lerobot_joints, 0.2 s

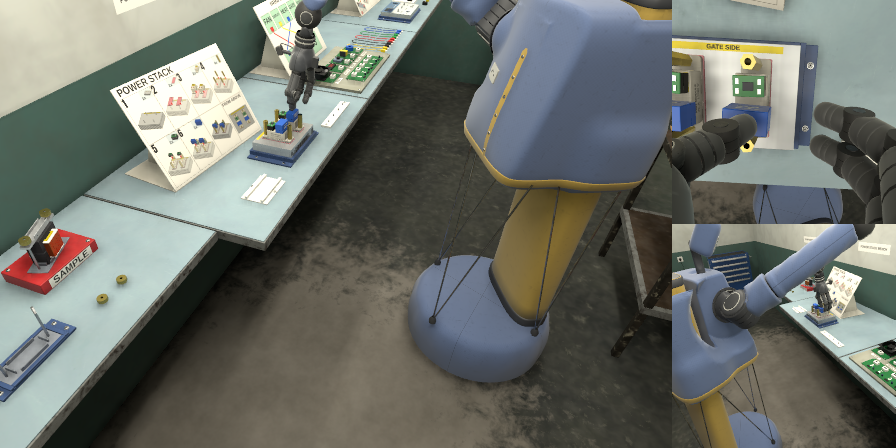R joints 129 36 -126 118 -67 13 -77, 709 -212 947, 14 -5 -99, -44 -90 -2, 46, tips 0 -34 175, 15 34 178, -15 34 178. Torso joints 562. Base. Camera 751 1184 1579, -10 -77 -63, -99 11 3
{"j1.pos": 128.5, "j2.pos": 36.4, "j3.pos": -125.6, "j4.pos": 118.5, "j5.pos": -67.3, "j6.pos": 12.6, "j7.pos": -77.2, "grip.pos": 30, "thumb_x.pos": 0.0, "thumb_y.pos": -34.3, "thumb_z.pos": 175.3, "index_x.pos": 15.2, "index_y.pos": 34.1, "index_z.pos": 178.3, "middle_x.pos": -15.2, "middle_y.pos": 34.1, "middle_z.pos": 177.9, "t1.pos": 562.4, "forward.pos": 0.0, "left.pos": 0.0, "turn_left.pos": 0.0}

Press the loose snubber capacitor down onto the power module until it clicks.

{"j1.pos": 127.4, "j2.pos": 35.8, "j3.pos": -126.1, "j4.pos": 118.2, "j5.pos": -67.3, "j6.pos": 11.9, "j7.pos": -77.2, "grip.pos": 32, "thumb_x.pos": 0.0, "thumb_y.pos": -36.5, "thumb_z.pos": 177.0, "index_x.pos": 15.2, "index_y.pos": 33.8, "index_z.pos": 178.2, "middle_x.pos": -15.2, "middle_y.pos": 34.2, "middle_z.pos": 177.8, "t1.pos": 561.4, "forward.pos": 0.1, "left.pos": 0.1, "turn_left.pos": 0.0}
